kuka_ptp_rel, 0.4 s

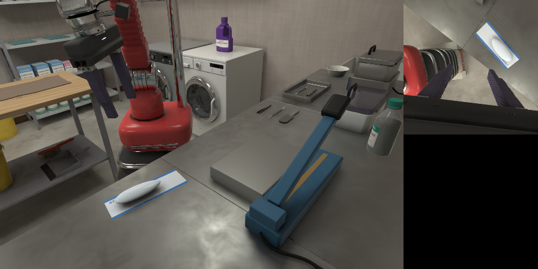R joints -3 15 84 8 87 -71, 535 68 204, -10 14 -99, 95 -28 -14, 80. Camera 1096 270 427, -87 -2 -50, 1 100 -5

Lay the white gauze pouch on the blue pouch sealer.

PTP_REL {A1 0.93, A2 9.89, A3 -5.94, A4 3.00, A5 -1.76, A6 -29.00}
